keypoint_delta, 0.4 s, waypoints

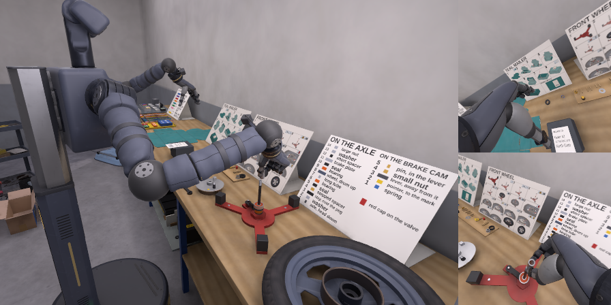R 123 337 754, -27 91 33, 77 0 64, 4, tips 15 32 124, 16 57 126, 7 45 62, -10 43 56, -22 42 51. L -216 204 1370, 0 100 0, -75 0 -67, 96, tips 15 12 123, 21 -106 124, 4 -106 125, -13 -107 122, -28 -104 102. Base. Camera 523, 1 34 94, 100 -2 0

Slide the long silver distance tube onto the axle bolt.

R496509505505499502498499497t502516495i503485494m500500501r500499500l501500500 L500500500 B500500500
